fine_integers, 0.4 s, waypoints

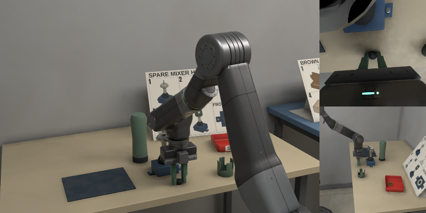R 232 -462 14, 0 0 -100, -97 -24 0, 24. Base. Camera 396 753 645, -8 -95 -29, -99 10 -3
23248,-46207,1397,-24773,19312,-26,2366,0,0,0

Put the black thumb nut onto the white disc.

23376,-46462,9068,-28447,13297,-32,29,-8,18,0
